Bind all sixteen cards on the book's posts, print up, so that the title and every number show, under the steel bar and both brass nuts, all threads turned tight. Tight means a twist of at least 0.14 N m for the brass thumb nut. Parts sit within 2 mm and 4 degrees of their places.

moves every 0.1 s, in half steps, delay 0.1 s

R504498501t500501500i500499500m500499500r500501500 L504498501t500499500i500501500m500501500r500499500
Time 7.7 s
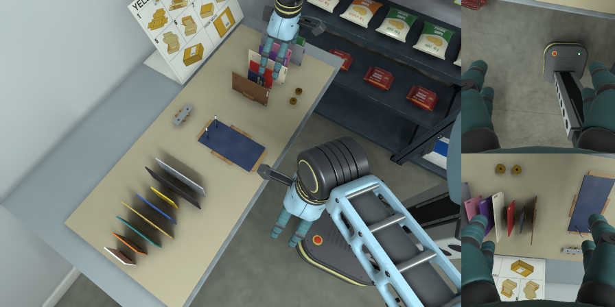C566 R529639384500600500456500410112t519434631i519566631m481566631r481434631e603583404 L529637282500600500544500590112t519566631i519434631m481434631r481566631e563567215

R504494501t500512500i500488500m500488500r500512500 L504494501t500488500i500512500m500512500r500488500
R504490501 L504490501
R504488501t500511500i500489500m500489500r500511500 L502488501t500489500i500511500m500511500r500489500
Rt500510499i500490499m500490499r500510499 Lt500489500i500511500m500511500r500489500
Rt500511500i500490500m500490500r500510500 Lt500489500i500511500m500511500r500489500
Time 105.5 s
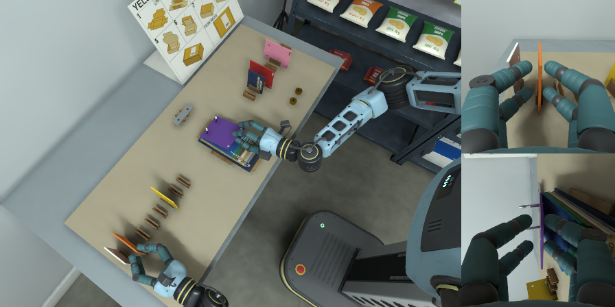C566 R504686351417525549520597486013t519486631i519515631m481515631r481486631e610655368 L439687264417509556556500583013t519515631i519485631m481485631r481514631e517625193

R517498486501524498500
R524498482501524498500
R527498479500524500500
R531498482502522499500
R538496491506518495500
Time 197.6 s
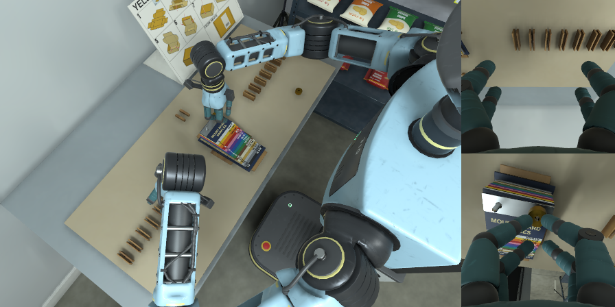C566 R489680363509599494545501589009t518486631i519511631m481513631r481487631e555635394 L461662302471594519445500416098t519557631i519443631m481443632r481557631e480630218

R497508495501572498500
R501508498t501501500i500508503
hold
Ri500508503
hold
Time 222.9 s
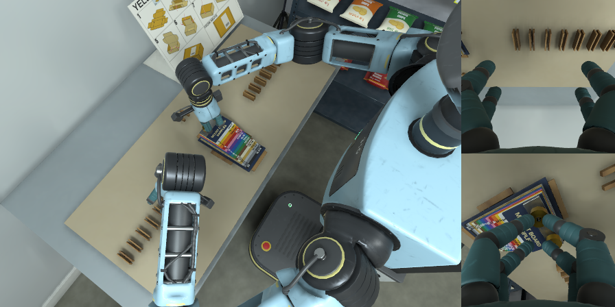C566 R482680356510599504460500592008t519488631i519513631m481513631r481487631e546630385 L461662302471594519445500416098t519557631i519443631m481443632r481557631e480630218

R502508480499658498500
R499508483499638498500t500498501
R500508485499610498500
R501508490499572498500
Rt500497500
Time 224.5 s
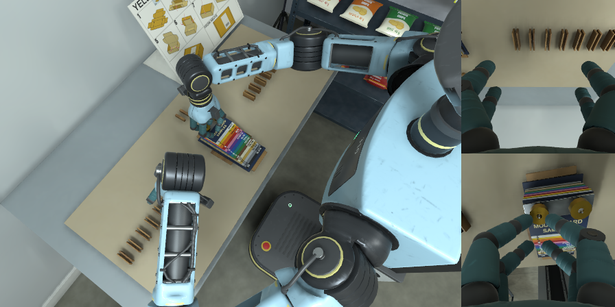C566 R481679351509599492565500576015t519487631i519517633m481513631r481487631e547635384 L461663302471594518445500416098t519557631i519443631m481443632r481557631e480630218

R509496517500374500500i500496498
R506498521500354500500i500495498
R504498522500344500500e494470506
R499498523500342500500i500498499e495468509
R495498522500340500500
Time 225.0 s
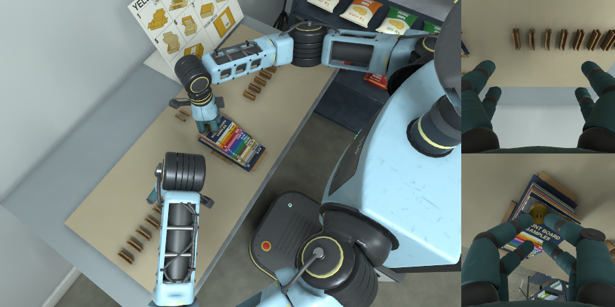C566 R482678355511599501491500600011t519487631i519514632m481513631r481487631e546631385 L461662302471594519445500416098t519557631i519443631m481443632r481557631e480630218

R490500520500342500500
R486500517500340500500
R484500512500340500500
R481498507500340500500e503480511
R480498502500342500500e503480511
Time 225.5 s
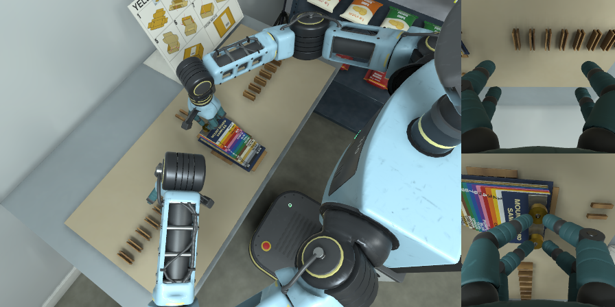C566 R480679359504599511408500540010t519487631i519513631m481513631r481487631e546626387 L461662302471594519445500416098t519557631i519443631m481443632r481557631e480630218

R480498498500342500500e505482512
R481498492500340500500e507486512
R485500489500340500500e505492510
R488498486499340502500e507490512
R491498483499340502500
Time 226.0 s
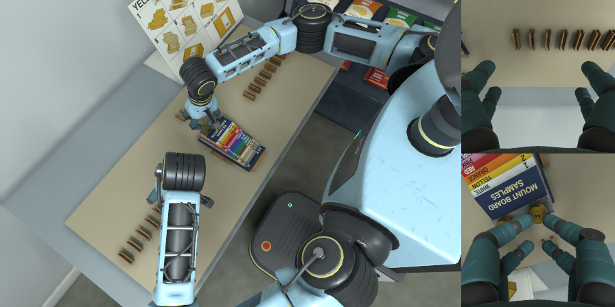C566 R475678358493599509421500438010t519487631i519513631m481513631r481487631e547623389 L461662302471594518445500416098t519557631i519443631m481443632r481557631e480630218

R496498480499340502500
R498498479499342502500
R505498478500342500500
R509500478500342500500
R514500481502340501500e500492500
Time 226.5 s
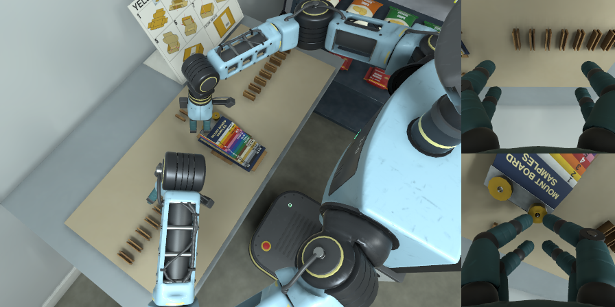C566 R474678354488599497517499401010t519487631i519513631m481513631r481487631e548622391 L461662302471594519445500416098t519557631i519443631m481443632r481557631e480630218

R518500482499340502500
R521498487499340502500
R522498490499348502500
R521498494499370502500
R518502497500400500500
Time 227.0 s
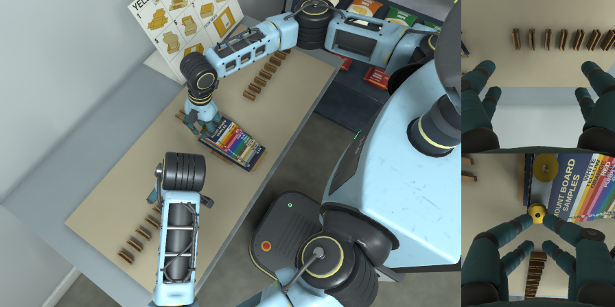C566 R477678350496599489594500467010t519487631i519513631m481513631r481487631e548622391 L461662302471594518445500416098t519557631i519443631m481443632r481557631e480630218

R511510499500438500500
R506516502500476500500
R499514502500516500500
R495510503500554500500e500502500
R488508505500596500500e503502503
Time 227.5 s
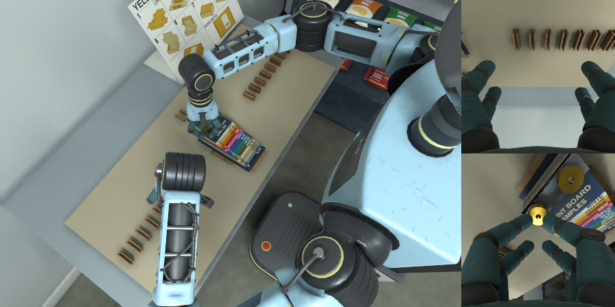C566 R478680350501599488600500508010t519487631i519513631m481513631r481487631e547623390 L461662302471594519445500416098t519557631i519443631m481443632r481557631e480630218

R485508508500630500500e505502506
R484508512500652500500t500501500e506506506
R485508516498662499500e506504506
R488508519498664501500i500501501
R493508523498664501500
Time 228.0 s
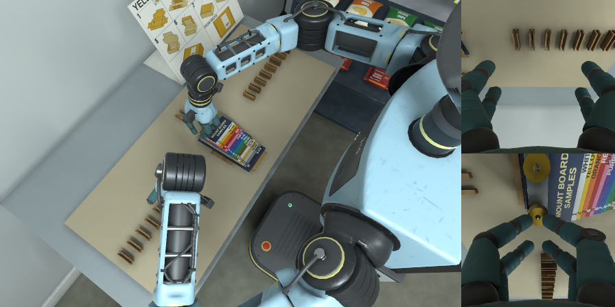C566 R475680351493599492575500434010t518486631i519512630m481513631r481487631e548622390 L461663302471594519445500416098t519557631i519443631m481443632r481557631e480630218

R497508522499664502500
R503508524500666500500
R508508523500666500500i500501502
R513508521500666500500e495508490
R518508518499666502500e493508489
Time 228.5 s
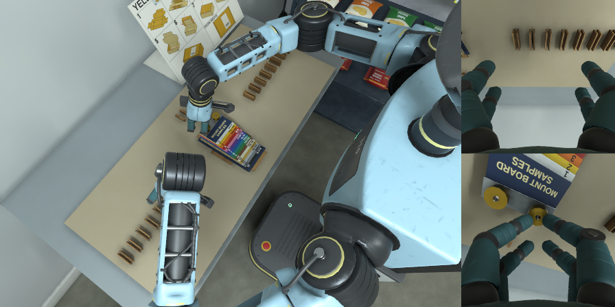C566 R474680356489599503476500403010t518487631i519512631m481513631r481487631e548624390 L461662302471594519445500416098t519557631i519443631m481443632r481557631e480630218

R520508517500666500500
R524508511500666500500i500503501
R525508508500666500500t501501500
R527508502502666501500i500503501
R526508497502664499500e495518484
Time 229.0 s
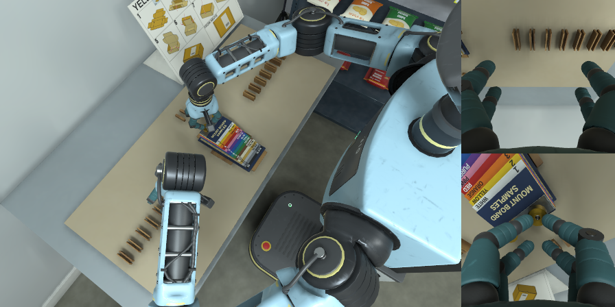C566 R477680359497599510403499477009t518487631i519512631m481513631r481487631e547625388 L461662302471594519445500416098t519557631i519443631m481443632r481557631e480630218

R526508491502664499500e496520484
R523508486501666498500i500503501e496518486
R518508482501666498500
R515508479501666498500
R511508478501664498500
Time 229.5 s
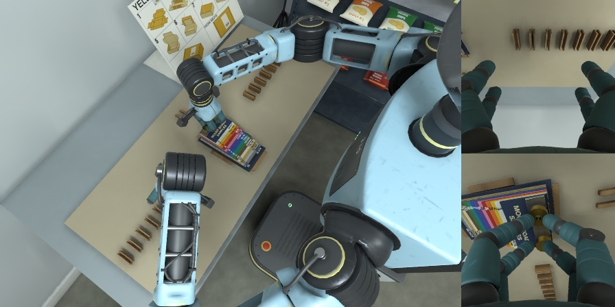C566 R482680357508599507435500576009t519488631i519513631m481513631r481487631e546629386 L461662302471594519445500416098t519557631i519443631m481443632r481557631e480630218

R506508479501664498500t500499500
R501508477501666498500t500498500e504528489
R498508479501658498500e507526492
R497508482499636498500
R498508487499604498500t500498501
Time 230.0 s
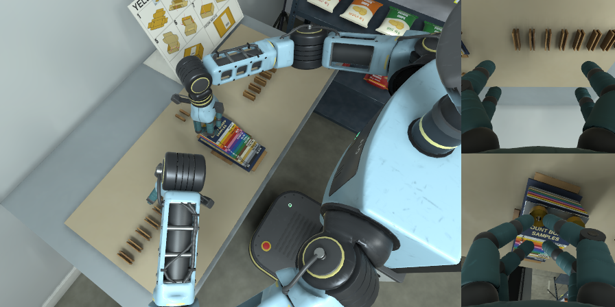C566 R482680352510599495547500588009t519488630i519513631m481513631r481487631e547635384 L461662302471594519445500416098t519557631i519443631m481443632r481557631e480630218

R499508491498564499500
Ri500503502
R503508497
Rt500498501
hold
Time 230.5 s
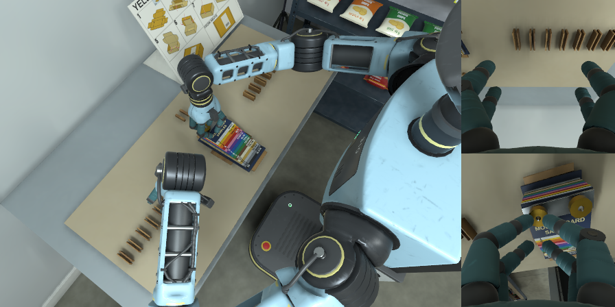C566 R481680351507599492575500566009t519487631i519513631m481513631r481487631e548636383 L461662302471594518445500416098t519557631i519443631m481443632r481557631e480630218

Ri500503502
R505506497
R504496499
R504490499499494498500t499498501i500504502
R506490502499474498500
R508490507500444500500
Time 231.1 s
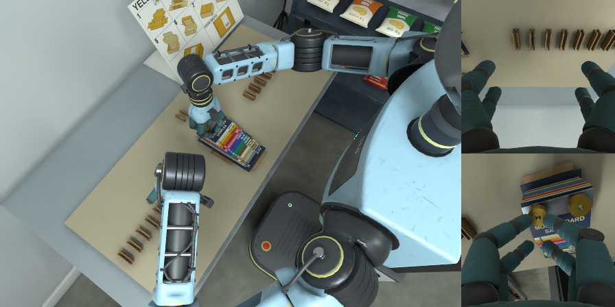C566 R481679351508599492573500569013t518486632i519515632m481513631r481487631e548636383 L461663302471594518445500416098t519557631i519443631m481443632r481557631e480630218

R511494512500408500500t500501499i500499499
R512496516500378500500
R511500520500360500500i500497498e492472506
R506498523500352500500e493470508
R501500523500348500500e495470509
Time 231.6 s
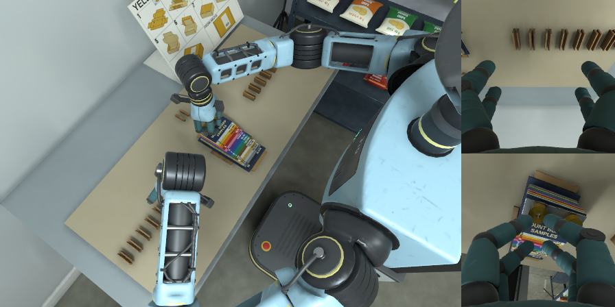C566 R482679354511599499515500599011t518487631i519514631m481513631r481487631e547633384 L461662302471594519445500416098t519557631i519443631m481443632r481557631e480630218

R497498522500348500500e496476507
R494498521500348500500e498478508
R490498518500348500500e499478510
R487498515500346500500e499478510
R484498510500346500500e501478511
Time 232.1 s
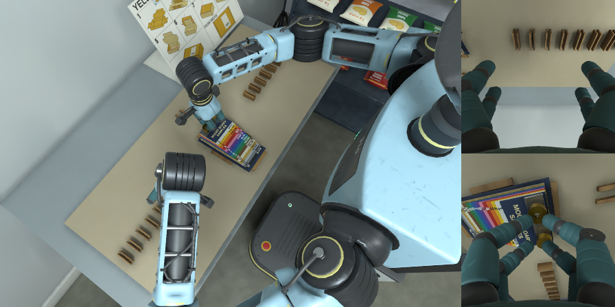C566 R481679358507599509423499564010t518487631i519513631m481513631r481487631e546628386 L461662302471594518445500416098t519557631i519443631m481443632r481557631e480630218

R482498505500346500500e503478511
R481500500500348500500
R482500499500348500500
R483498495500348500500
R485498489500348500500
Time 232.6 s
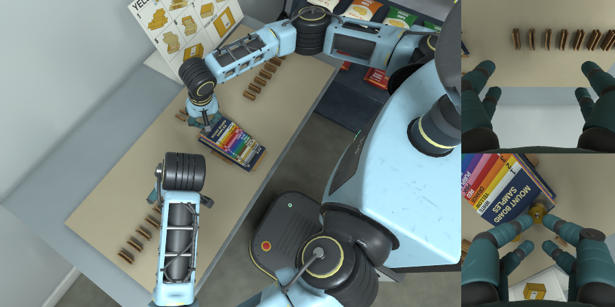C566 R477679359496599511406500467010t518487631i519513631m481513631r481487631e547624388 L461662302471594519445500416098t519557631i519443631m481443632r481557631e480630218

R488498486499348502500
R491498483499348502500e505492510
R495498482499346502500e503490509
R498498480500346500500e503490505
R502500480500346500500e501494502
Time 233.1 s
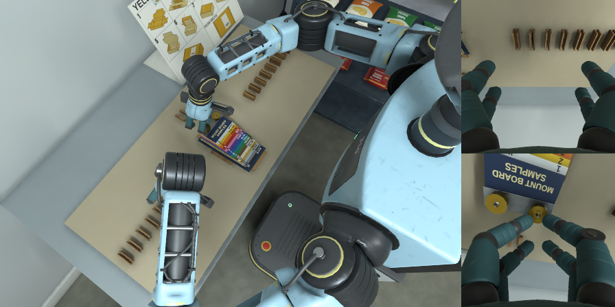C566 R474679355488599502480499402010t518487631i519513631m481513631r481487631e548623391 L461662302471594518445500416098t519557631i519443631m481443632r481557631e480630218

R506500479499348502500
R512500481499348502500
R516498482499348502500
R519498485499348502500
R522498490499346502500e494494494
